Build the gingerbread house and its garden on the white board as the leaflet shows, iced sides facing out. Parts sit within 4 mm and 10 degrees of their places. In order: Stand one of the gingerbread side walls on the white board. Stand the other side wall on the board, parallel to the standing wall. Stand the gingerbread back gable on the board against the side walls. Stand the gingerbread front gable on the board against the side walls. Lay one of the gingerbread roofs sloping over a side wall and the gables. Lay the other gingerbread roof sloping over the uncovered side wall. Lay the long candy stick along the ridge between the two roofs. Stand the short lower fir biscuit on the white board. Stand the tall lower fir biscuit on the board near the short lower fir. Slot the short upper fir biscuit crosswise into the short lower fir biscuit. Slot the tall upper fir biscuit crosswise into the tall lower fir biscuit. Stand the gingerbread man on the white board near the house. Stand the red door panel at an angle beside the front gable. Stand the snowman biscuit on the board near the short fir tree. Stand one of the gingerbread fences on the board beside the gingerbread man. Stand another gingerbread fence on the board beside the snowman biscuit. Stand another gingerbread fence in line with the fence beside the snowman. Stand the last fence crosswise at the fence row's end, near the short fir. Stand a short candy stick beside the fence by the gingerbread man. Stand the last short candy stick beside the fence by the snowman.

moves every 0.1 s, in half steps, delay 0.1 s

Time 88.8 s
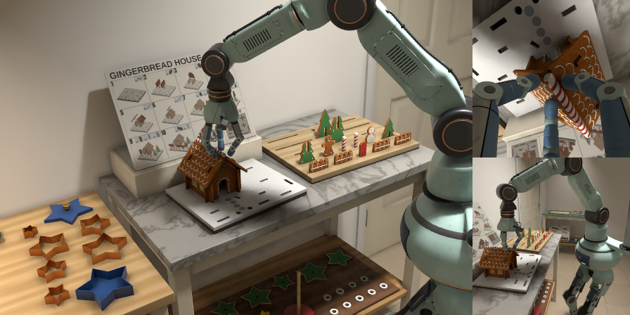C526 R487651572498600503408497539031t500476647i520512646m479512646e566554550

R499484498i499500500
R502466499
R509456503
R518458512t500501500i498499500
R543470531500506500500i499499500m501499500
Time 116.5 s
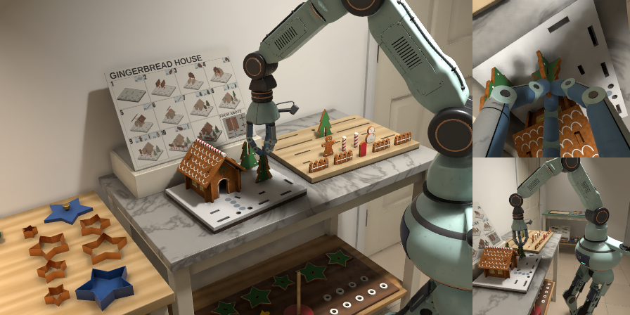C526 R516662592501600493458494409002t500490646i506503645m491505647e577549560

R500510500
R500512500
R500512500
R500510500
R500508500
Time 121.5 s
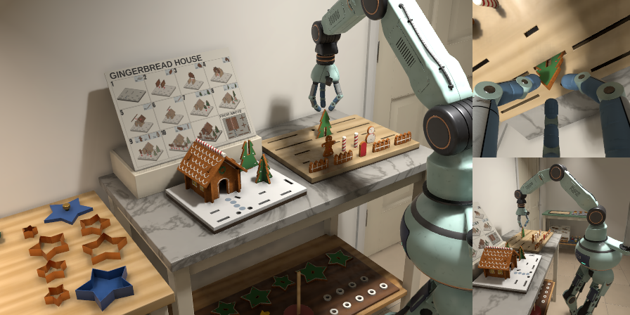C526 R569660668500600499414500551030t500477646i520511646m480512647e597558594

R500520500t500504500i496498500m505497500
hold
Rt500504500i496498500m505497500
Rt500504500i496498500m505497500
Rt500504500i496498500m505497500
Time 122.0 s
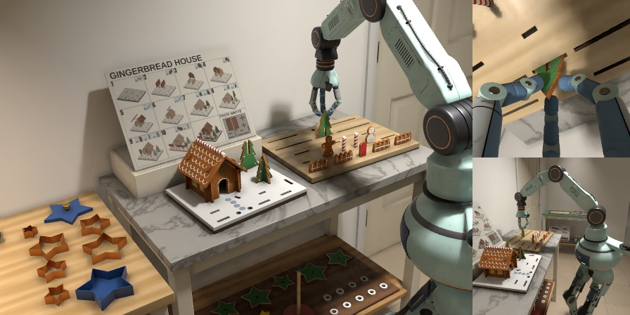C526 R569663668500600499414500551019t500482646i515509647m486508647e596560596

Rt500504500i496497500m505497499
Rt500504500i496497500m505497499
Rt500504501i496497500m505497500
Rt500504500i495498500
Rt500499500i495498500m499500500
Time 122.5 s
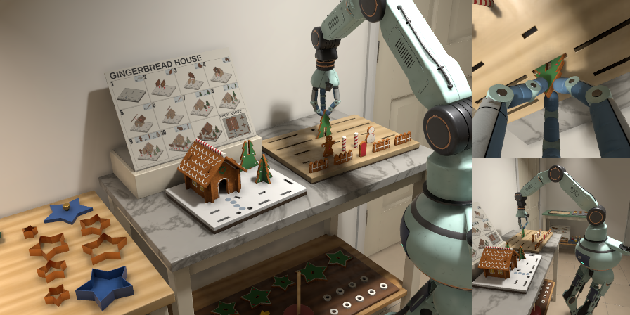C526 R569663668500600499414500551007t500487647i510505647m491505647e596560596

Ri495498500
Rt500504498i498498498m505497497
Rt500508497i494496495m510494495
R500500500t500509497i494496495m511494495
R500488500i493497496
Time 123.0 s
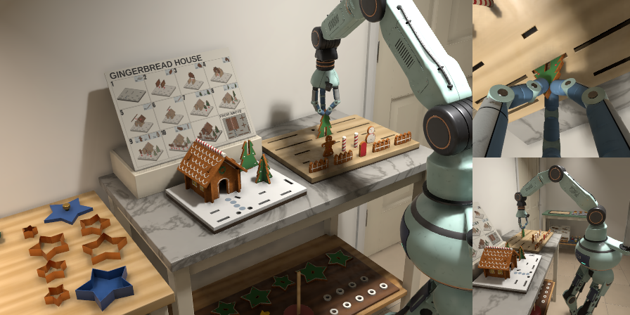C526 R569663668500600499414500551003t500488646i506503646m492505647e596560596

R500472500m509493495
R500454500
R499438498m510492494
R484424487500490500500
R465416470497478499500
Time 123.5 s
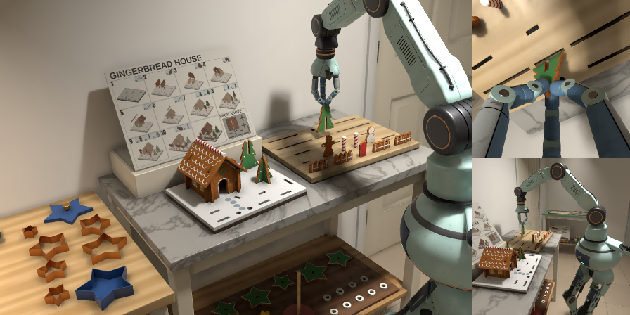C526 R569652668499600500413500550002t500489647i506503645m493505647e597557593

R446420452497460499500t500508496
R433436441497444499500t500509496i493496496m511491493
R424452435496434501500
R420464433496432501500m511491492
R419474432496432501500t500509495i492497496m512490492
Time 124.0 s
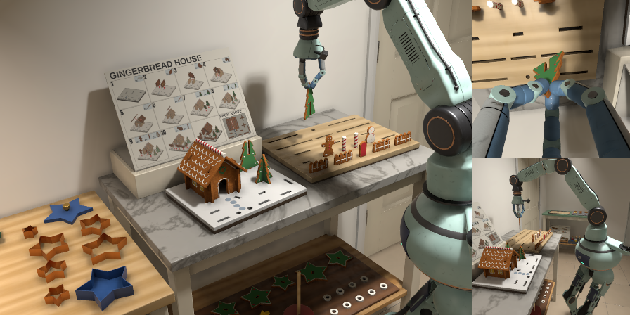C526 R552634653500600497400500505002t500489647i506503645m493505647e594550582

R418480430496432501500
R418486430496432501500
R418492433496432501500
R418494433496432501500
R417496431496432501500
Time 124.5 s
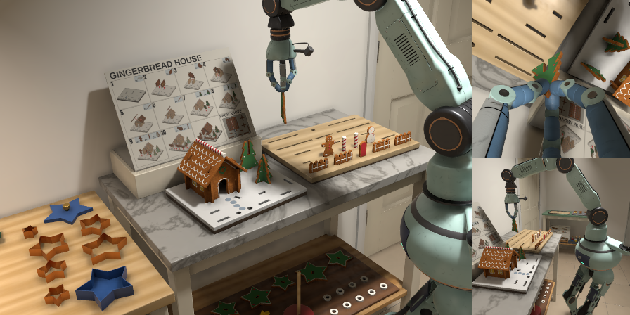C526 R530629633503600495418499443001t500489646i505503645m493505647e586549574

R414500428497436502500
R412502427495442503500
R422506435497456502500
R438514448498476501500
R463520467498490501500t500510495i493497496
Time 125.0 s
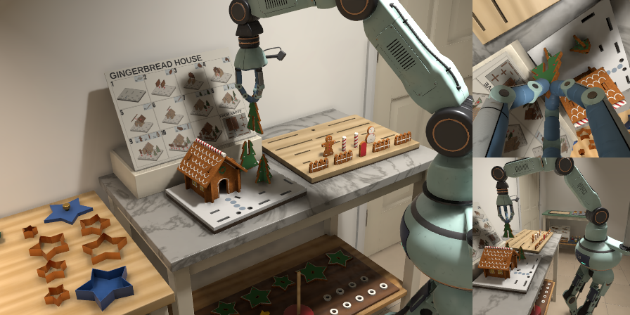C526 R508630614505600494457496410001t500489646i505503645m493505647e576552568

R487524487
R497518499
R500508500
hold
Rt501510495i494498497m512489491
